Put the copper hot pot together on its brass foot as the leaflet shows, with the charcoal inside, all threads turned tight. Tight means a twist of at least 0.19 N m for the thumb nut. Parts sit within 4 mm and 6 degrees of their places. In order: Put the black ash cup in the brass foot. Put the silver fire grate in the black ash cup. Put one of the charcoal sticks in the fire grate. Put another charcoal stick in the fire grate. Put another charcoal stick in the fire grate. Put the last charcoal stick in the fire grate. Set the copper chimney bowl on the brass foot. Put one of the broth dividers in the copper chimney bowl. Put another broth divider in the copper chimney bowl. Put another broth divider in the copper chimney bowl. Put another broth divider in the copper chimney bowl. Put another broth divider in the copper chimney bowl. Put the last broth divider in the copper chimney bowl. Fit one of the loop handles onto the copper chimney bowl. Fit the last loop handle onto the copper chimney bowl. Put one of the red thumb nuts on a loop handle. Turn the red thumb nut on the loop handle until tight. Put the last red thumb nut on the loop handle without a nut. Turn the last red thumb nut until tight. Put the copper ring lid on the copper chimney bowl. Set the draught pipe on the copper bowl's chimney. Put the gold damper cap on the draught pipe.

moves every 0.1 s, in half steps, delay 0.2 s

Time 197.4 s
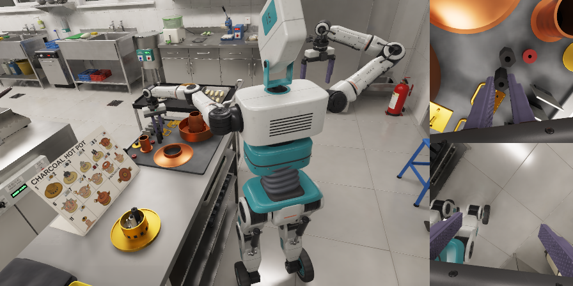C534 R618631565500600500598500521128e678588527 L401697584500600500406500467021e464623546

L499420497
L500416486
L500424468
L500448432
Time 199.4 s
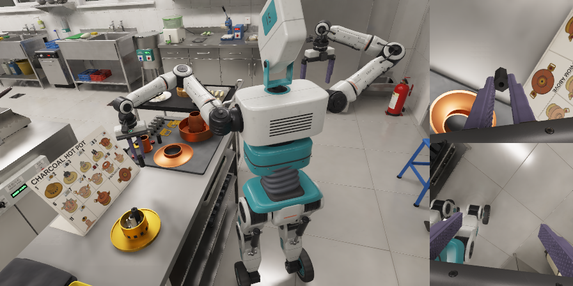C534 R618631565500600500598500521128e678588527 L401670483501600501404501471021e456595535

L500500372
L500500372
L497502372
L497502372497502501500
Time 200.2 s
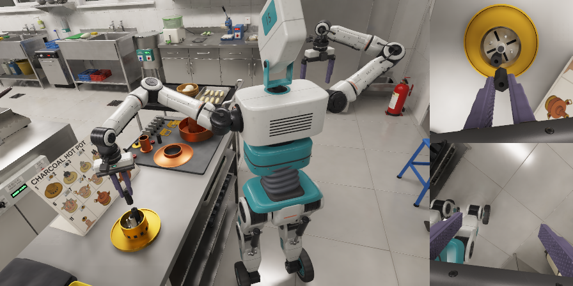C534 R617631565500600500598500521128e678588527 L401670427501600501404501473021e428594499

L498500453
L498500477
hold
hold
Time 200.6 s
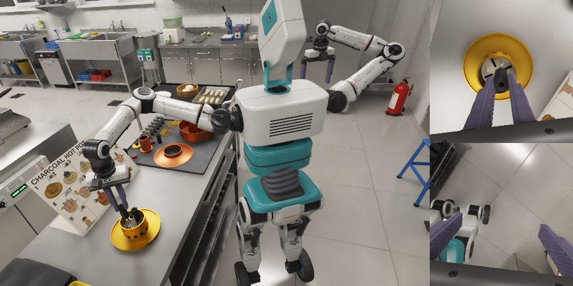C534 R617631565500600500598500521128e678588527 L401671412500600501404501474021e423598484

hold
hold
L500514500
L500528500
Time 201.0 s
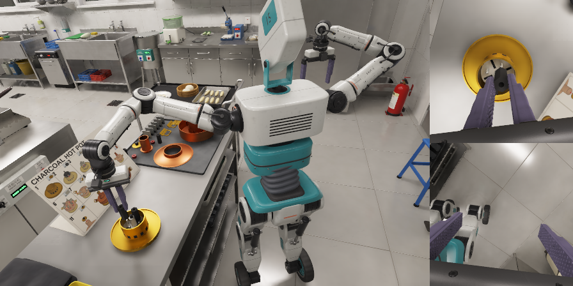C534 R618631565500600500598500521128e678588527 L401671412500600500404500474021e423598484

L500538500
L500542500
L500540500
L499532502
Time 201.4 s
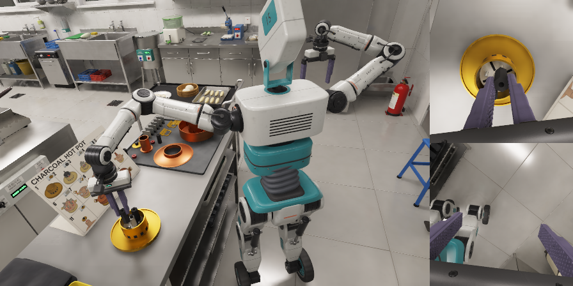C534 R617631565500600500598500521128e678588527 L401677412500600500404500474021e422599483

L499516502
L500504500
hold
hold
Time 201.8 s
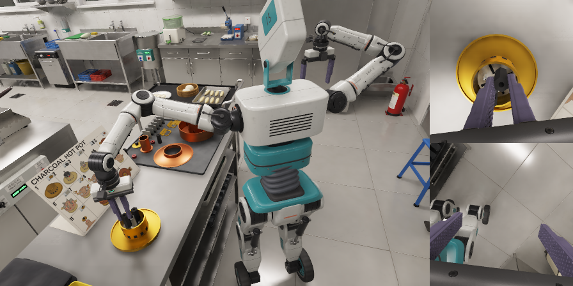C534 R617631565500600500598500521128e678588527 L401683412500600500404500474021e422600483

L500502500
L500508500
L501512498
L501512498
L500510500
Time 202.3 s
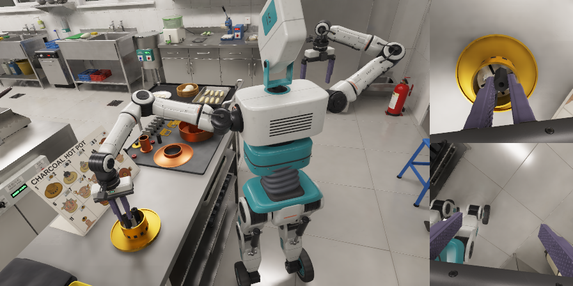C534 R618631565500600500598500521128e678588527 L401684412500600500404500474021e422600483

L500510500
L500510500
L500512500
L500512500
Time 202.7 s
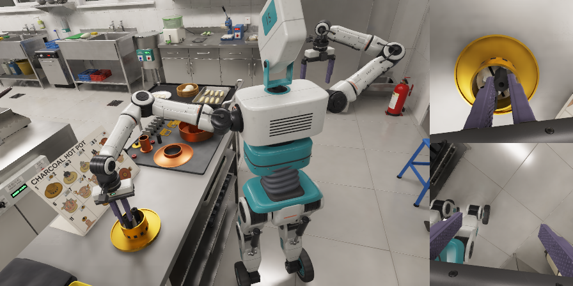C534 R618631565500600500598500521128e678588527 L401686412500600500404500474021e422601482

L500510500
L500510500
L500512500
L500510500
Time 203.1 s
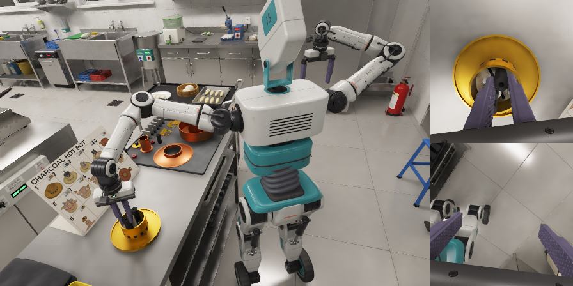C534 R617631565500600500598500521128e678588527 L401689412500600500404500474021e422601482

L500506500
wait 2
L500504500500498500510
L500504500500498500507
L500504500500500500500
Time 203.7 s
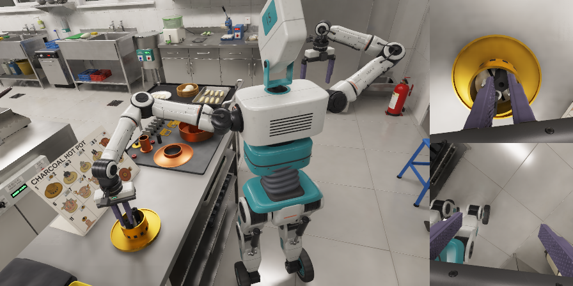C534 R618631565500600500598500521128e678588527 L401690412500600500404500474021e421602481

hold
hold
hold
hold
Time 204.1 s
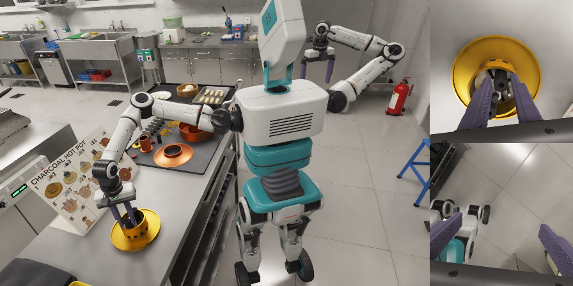C534 R617631565500600500598500521128e678588527 L401691412500600500404500473031e421602481

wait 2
L500480500
L499460504500500500507
L501446520500502500500
L500442543500506500500
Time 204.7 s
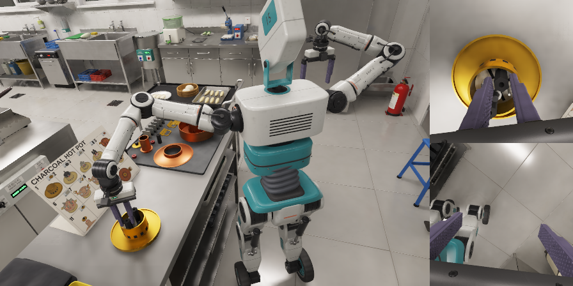C534 R617631565500600500598500521128e678588527 L401689412500600500404500473028e422601481

L500462579500512500500
L502486612500516500500
L500498628500518500500
L501500631501520498500
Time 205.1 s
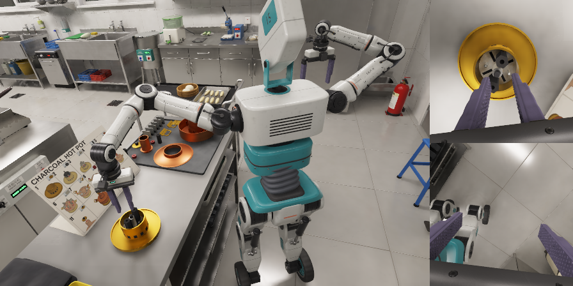C534 R618631564500600500598500521128e678588527 L401678422499600500402500478035e425596492

L502502629501520498500
L502500629501518498500
L501500631501518498500
L501500631501518498500
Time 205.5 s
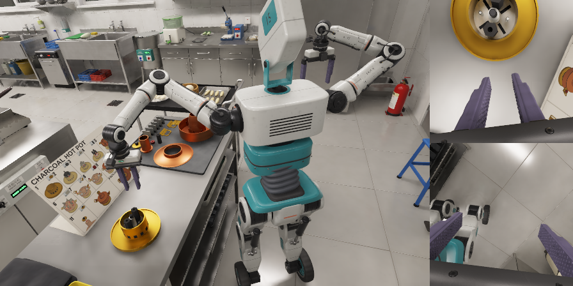C534 R617631565500600500598500521128e678588527 L401678450499600500400499492035e437591513

L501500631503518499500
L501500631503520499500
L499500630500520500500e566502545
L499500630500518500500e564502538
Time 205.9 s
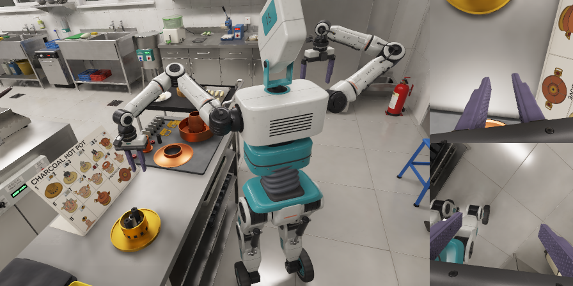C534 R617631565500600500598500521128e678588527 L401678479500600500400500506035e452591530

L501498631503518499500e557510534
L502498629503518499500e549514528
L500500628503518499500
L499502630502520501500
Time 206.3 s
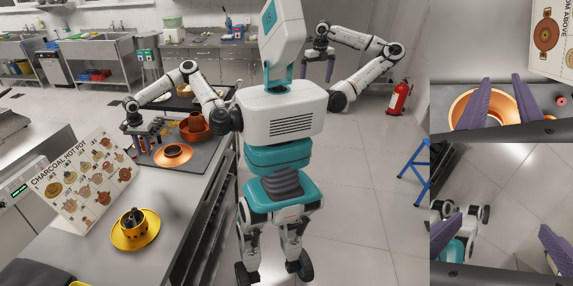C534 R618631565500600500598500521128e678588527 L400678507500600499402500520035e466593540

L501504631500520500500
L501508631501520498500
L500518628503518499500
L501526624502516501500
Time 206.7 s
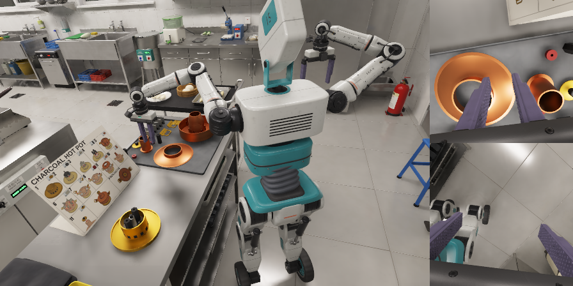C534 R618631565500600500598500521128e678588527 L400679536500600499406500534035e474597545

L500530614502516501500
L499530598503514499500
L497522573503510499500
L498514547503506502500
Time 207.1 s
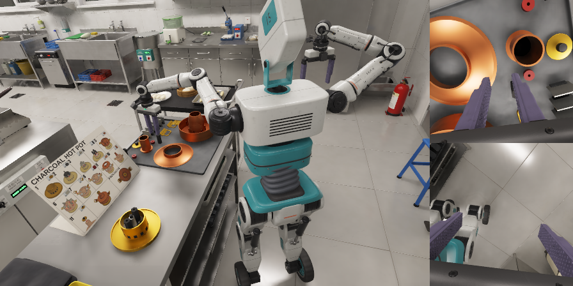C534 R618631565500600500598500521128e678588527 L400684563500600499411501546035e473605547

L497506522503504502500
hold
hold
L498500499
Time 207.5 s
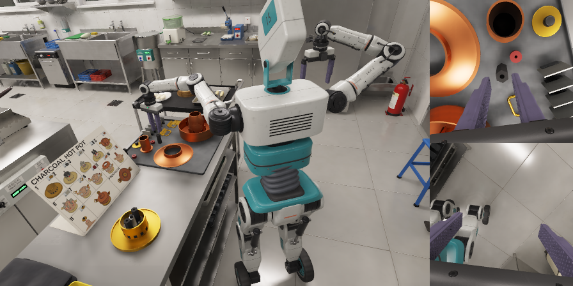C534 R618631565500600500598500521128e678588527 L400687574500600499414500551035e470610547

L500502500
L500512500500502500500
L498526499
L498534499500502500500
